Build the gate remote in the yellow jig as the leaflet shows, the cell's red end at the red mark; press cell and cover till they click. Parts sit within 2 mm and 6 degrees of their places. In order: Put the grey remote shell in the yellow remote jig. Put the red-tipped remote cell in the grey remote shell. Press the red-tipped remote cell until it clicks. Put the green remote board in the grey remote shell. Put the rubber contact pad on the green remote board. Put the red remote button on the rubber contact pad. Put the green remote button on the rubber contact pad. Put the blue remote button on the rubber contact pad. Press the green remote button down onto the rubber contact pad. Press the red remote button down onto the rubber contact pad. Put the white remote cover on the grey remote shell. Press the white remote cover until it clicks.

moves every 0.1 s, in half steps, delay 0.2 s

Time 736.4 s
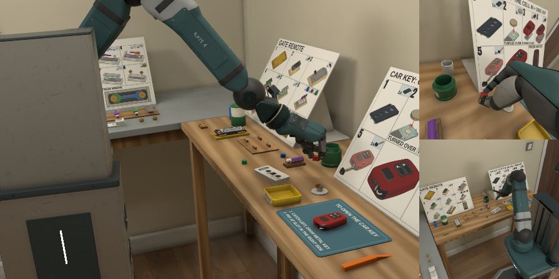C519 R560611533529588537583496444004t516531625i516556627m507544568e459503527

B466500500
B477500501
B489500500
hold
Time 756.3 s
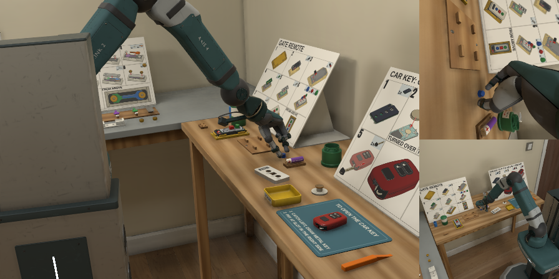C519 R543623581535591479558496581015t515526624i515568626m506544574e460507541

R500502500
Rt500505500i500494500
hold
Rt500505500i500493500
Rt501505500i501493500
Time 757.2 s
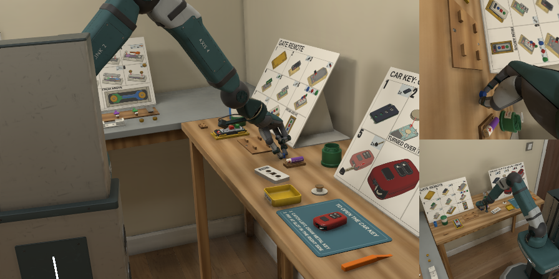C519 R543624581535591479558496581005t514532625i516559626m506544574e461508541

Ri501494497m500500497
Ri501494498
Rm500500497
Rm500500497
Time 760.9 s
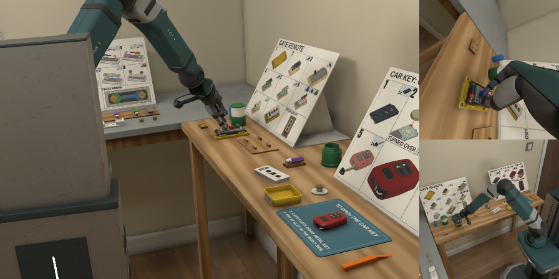C519 R504618638540591496517496598003t515532624i516557626m506544568e444508561

hold
Rt501504499i500496499
Rt500501500i500499500
Rt500499500i500501500
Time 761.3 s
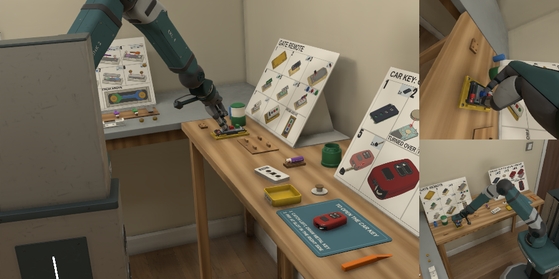C519 R504619638540591496517497598003t514533624i516557626m506544568e444508561

Rt500496500i500503500
Rt501495500i500505500
Rt501495500i499508499m500500502
Rt501499500i499505499
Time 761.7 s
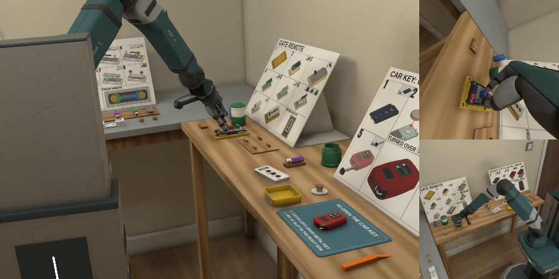C519 R504619638540591496517497598005t514531624i516559626m506544568e444508561

Rm500500502
R500496500m500500502
R500484500m500500502
R500470500t500494500i500507500m500500502
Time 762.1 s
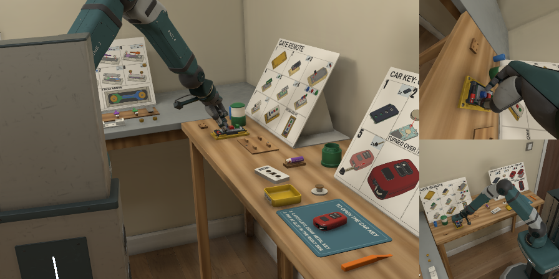C519 R504619638540591496517497598011t515528624i515565625m507544570e444508561

R500454500t500482500i500518500m500500502
R499438498t500471500i499529500
R492430488t500466499i500534499m500500502
R484430475500502500500t500474498
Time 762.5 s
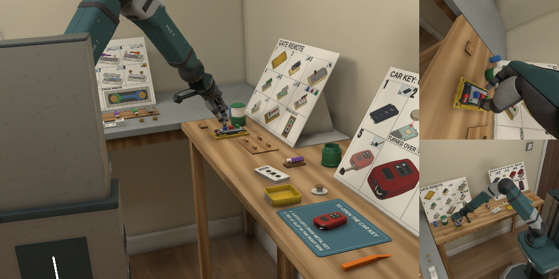C519 R504611638540591496517497598026t515519625i515576625m507544573e441503557

R470454452
R461482436
R461494436500502500500
R466498445
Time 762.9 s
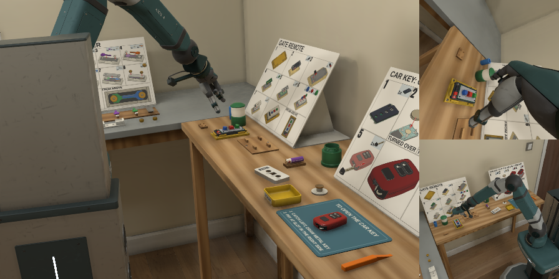C519 R499599630540591496518496598070t515489623i515604624m507544574e434495547

R474500457
R481500469
R491498484
hold
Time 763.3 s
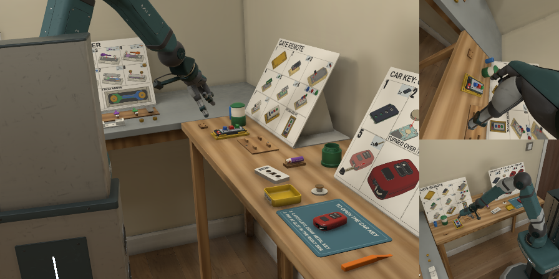C519 R493599620541591496518496598071t515488623i515604624m507544574e429491541

hold
R500502500
hold
hold
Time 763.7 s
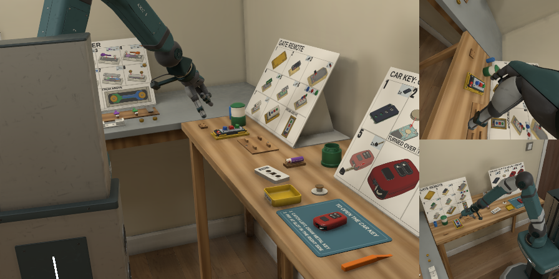C519 R491598618540591496518496598071t515488623i515604624m507544574e428491539

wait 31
R507502505501504504500t500504501i500497501
R513506512501508507500t500517501i500487501
R520510517503512510500
R524512522505514512500t500514501i500489500
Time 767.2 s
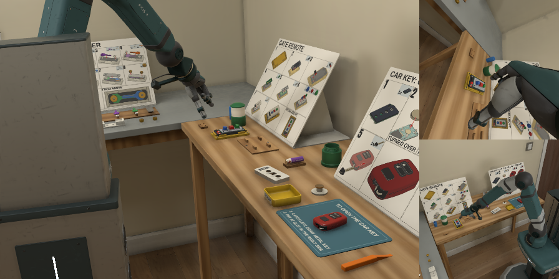C519 R493599619538593495521496598064t515493624i515600626m507544574e430491541

R528512526506516513500t500513500i500491499
R532516531507518515500t500514500i500489500
R534516531506520516500t500513500i500488500
R537516531506522516500t500511500i500488500
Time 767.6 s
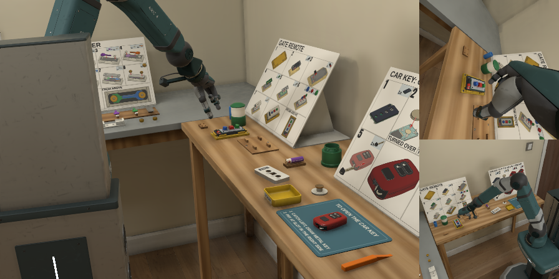C519 R498602625527596495534495594038t515511624i515584625m507544574e435495547

R536516530507522515500t500509500i500488500
R533518530506520513500t500508500i500488500
R531516526506518513500t500509500i500488500
R529514525505518512500t500510500i500494500
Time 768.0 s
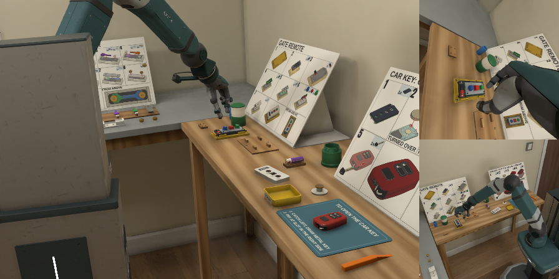C519 R505606631516599495548496588021t515522624i515572625m507544574e440500552

R525512523505516512500t500504500i500494500
R523512520505514509500t500504500
R521512516504512507500t501502499i501495499m500500499
R520512514504512507500t501505498i501494498m500500497
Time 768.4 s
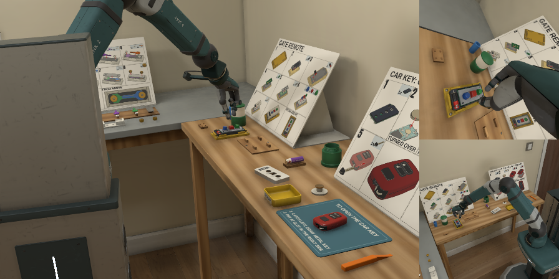C519 R511609637505600498560499580007t515531625i515562626m507544574e446507558

R516514513502510506500t500501500i500500499m499500500
R512516511503508503500i500502501
R507518505501504502500i499503501
R503516500
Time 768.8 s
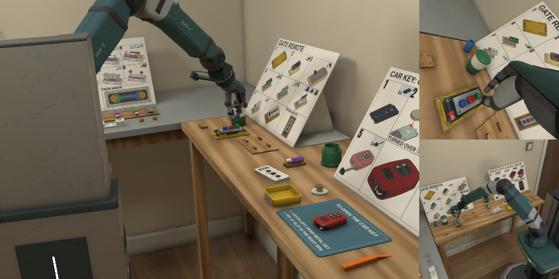C519 R514612640500600499565500576002t515534624i516558624m506544573e449510560

R500510500
hold
hold
hold
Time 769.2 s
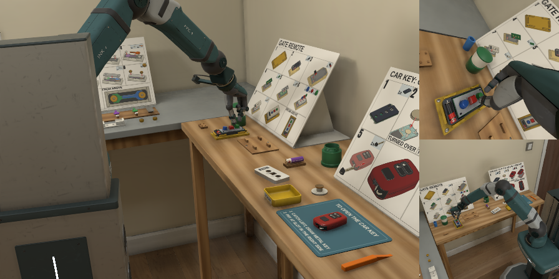C519 R515615640500600500566500575005t515533624i516560625m506544574e450512561

Rt500506500i500496500
hold
Rt500506500i501496500
Rt500505500i501495500
Rt500505500
Ri500495500
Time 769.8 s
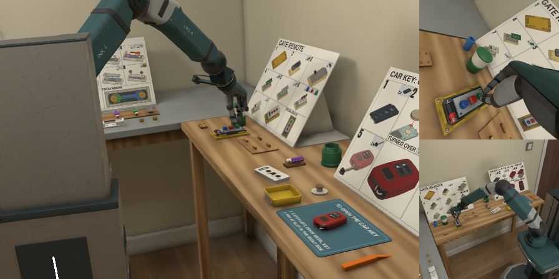C519 R515615640500600500566500575000t515538625i516556625m506544574e450512561

R500502500t500503499i500498499
R500506500t501507497i501493497m501500498
R500508500t500507498i501494498m501500497
R500508500t500506499i500496499
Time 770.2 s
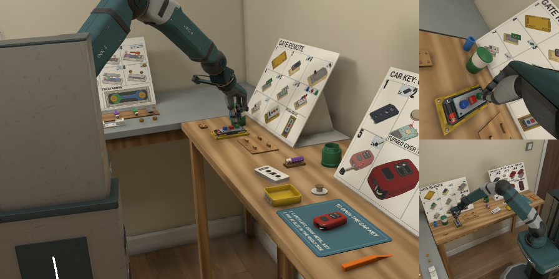C519 R515615640500600500566500575000t515541625i516553626m506544574e450512561

R500508500t500505499m500500497
R500508500i501495499m500500497
R500506500i501496498m500500497
R500506500t501508497i501491497
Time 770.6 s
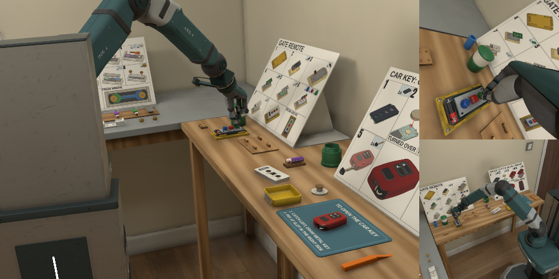C519 R515617640500600500566500575000t515542625i516553626m507544571e451513562

Rt501512496i502488496m500500497
Ri502488496m500500497
Rm500500497
Rt502511496i502489496m500500497
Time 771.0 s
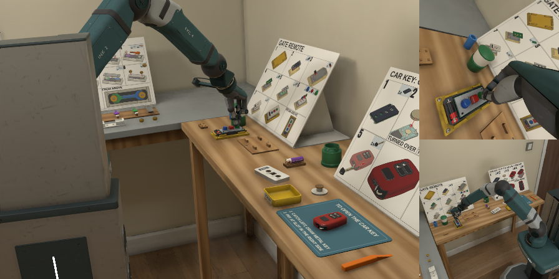C519 R515617640500600500566500575000t515543624i516553626m507544568e451513562

Rt501508497i501492497m500501498
Ri501493497m500501500
R500502500m500500502
R500498500
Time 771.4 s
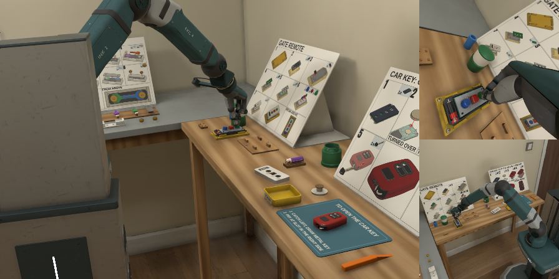C519 R515617640500600500566500575000t515543624i516553626m507545564e451513562

R500488500
R500474500t501509497i501491497
R500460500t501503499i501496499m500500501
R500446500t500480503i499519503m500499504
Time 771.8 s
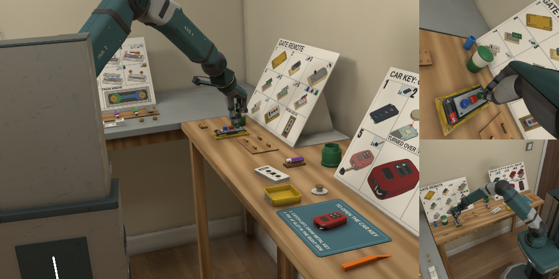C519 R515614640500600500566500575000t515543624i516553626m507544566e450512561

R492440491t500454501i497543500m500499507
R478442471500502500500t501447498i499550497m500500507
R461456449m500500502
R449478431500502500500m500500502
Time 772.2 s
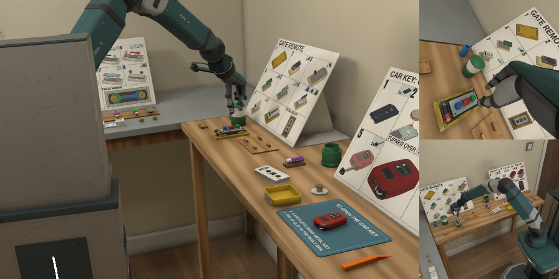C519 R513602637500600500566500575044t515507627i514589627m507543572e446505556

R445492423t500493498
R445498426498502501500
R450500435
R457498444
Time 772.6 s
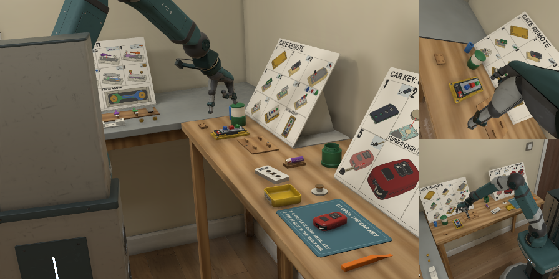C519 R501599622500600501567499574072t515488623i515605623m507543574e436495544

R465498453
R474500464498502501500
R483500477
hold
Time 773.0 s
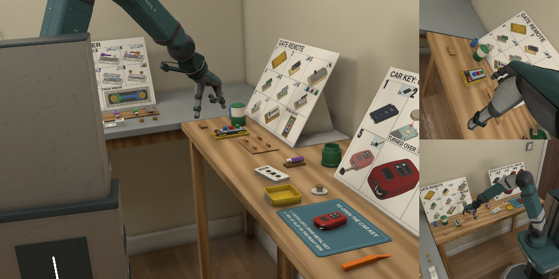C519 R493598611500600500568500573072t515487623i515605623m507543574e430490537

hold
R500500500
hold
hold
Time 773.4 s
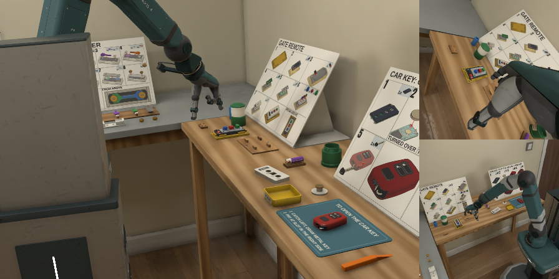C519 R492598610500600500568500573072t515487623i515605623m507543574e429490536

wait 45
R507510515500498500500
R515520530
R521528543500498500500
R522532550500496500500
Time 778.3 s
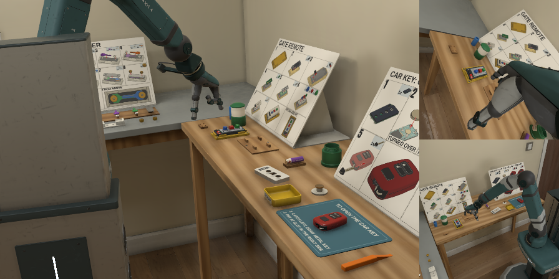C519 R493599611500600500568500573072t515487623i515605623m507543574e430490537

R523534551500496500500
R523534551502496499500
R519530547
R515528542502498499500
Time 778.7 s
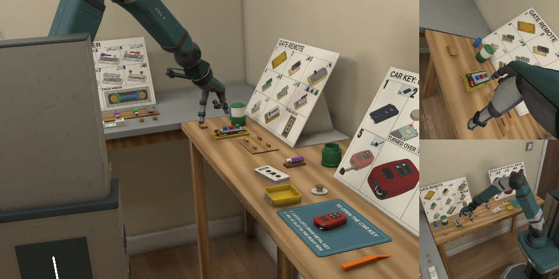C519 R498607623499600499566501575072t515487623i515605623m507543574e439498549

R513528534500498500500
R511530525500498500500
R505528515
R502526506
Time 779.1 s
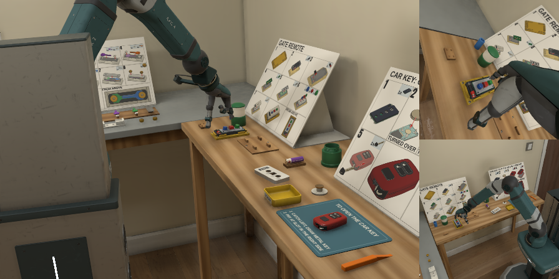C519 R502613631499600499564501577072t515487623i515605623m507543574e444504556

R500522500
R499518498
R499510498
hold
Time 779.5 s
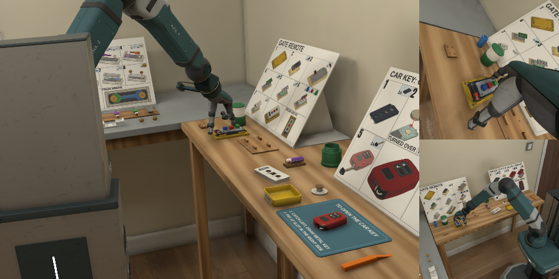C519 R502619632500600500564500577072t515487623i515605623m507543574e445507558

hold
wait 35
R502500499
R505500496
R505498496
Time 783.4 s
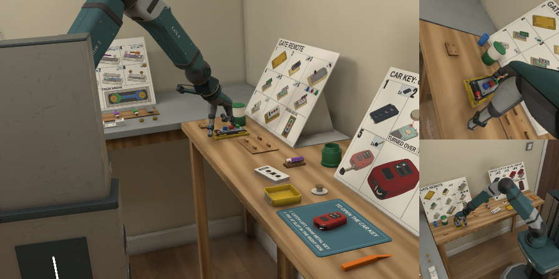C519 R502619632500600500564500577072t515487623i515605623m507543574e446507558

R503498497500502500500
R503500497
R503500497
R503500497
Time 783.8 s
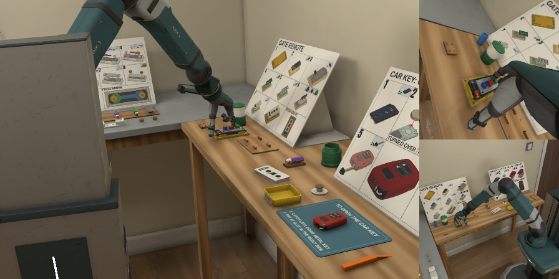C519 R503619632500600500565500576072t515487623i515605623m507543574e446507558

hold
hold
hold
hold
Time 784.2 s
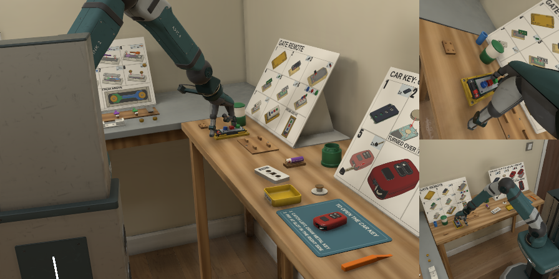C519 R504619631500600500565500576072t515487623i516605623m507543574e446507558

hold
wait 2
Ri500499500
Ri500497501
Ri500496501
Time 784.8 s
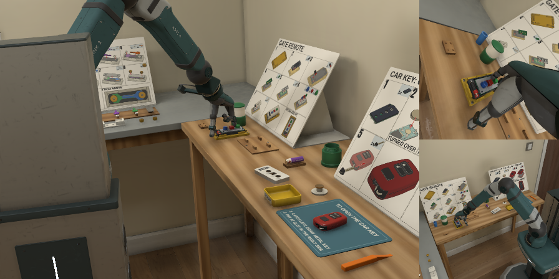C519 R504619631500600500565500576072t515487623i516605623m507543574e446507558

Ri499495501
Ri499494502
Ri499494502
Ri500493502
